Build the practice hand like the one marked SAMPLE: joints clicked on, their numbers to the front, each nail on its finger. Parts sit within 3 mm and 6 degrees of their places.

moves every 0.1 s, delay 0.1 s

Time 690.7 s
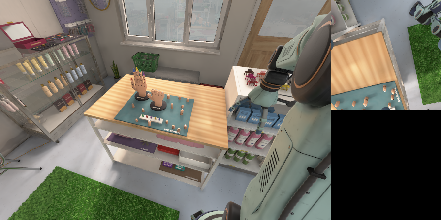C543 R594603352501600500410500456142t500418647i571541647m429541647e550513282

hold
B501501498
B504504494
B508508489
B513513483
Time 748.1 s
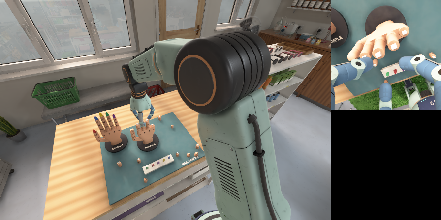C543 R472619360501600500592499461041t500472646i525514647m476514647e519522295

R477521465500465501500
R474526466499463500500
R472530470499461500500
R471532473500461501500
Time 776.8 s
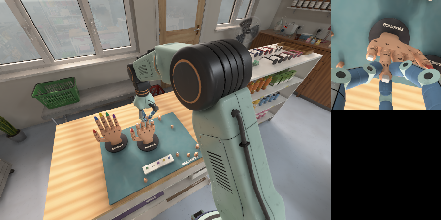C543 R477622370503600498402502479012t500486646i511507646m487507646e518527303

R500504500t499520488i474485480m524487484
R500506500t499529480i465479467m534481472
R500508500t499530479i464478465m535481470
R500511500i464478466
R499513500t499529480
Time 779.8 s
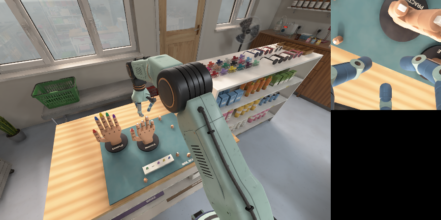C543 R470632393502600497410500456043t500471646i526515646m475514647e509549322

R517534536502481502500
R523534532502481501500
R528533528501482501500
R530531524501485501500
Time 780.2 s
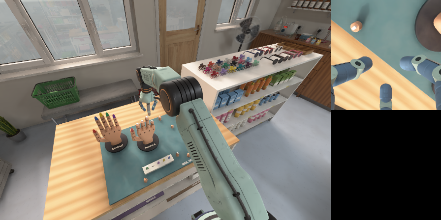C543 R478646408501600499427500432043t500471646i526515646m475514647e512563333

R529527518501491501500
R526523513501495500500
R517517507
R507512503
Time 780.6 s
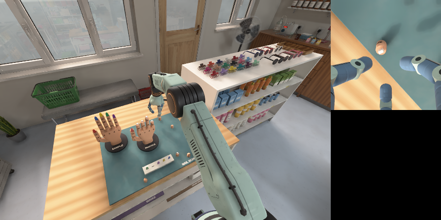C543 R490657415500600499436499423043t500471646i526515646m475514647e517569337

R502506501
hold
hold
R500500500
hold
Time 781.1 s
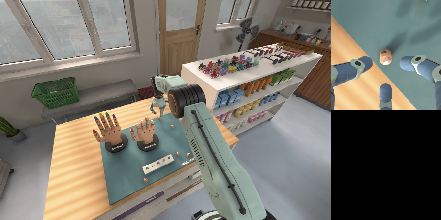C543 R491660415500600500436500423043t500471646i526515646m475514647e517570337

R501504500500502500500t500504500i496498500m504497500
R502511499500506500500
R502517499500507500500t500504500i496498500m504498500
R501519500500504500500t500504500i496498500m505498500
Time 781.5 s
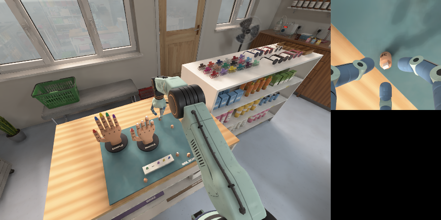C543 R491664415500600500431500428035t500475646i522513646m478512647e517571338

R500517500500502500500t500504500i496498500m505498500
R500511500t500504500i496498500m505497500
R500505500t500504500i496498500m505497500
R500502500t500504500i496497500m505497500
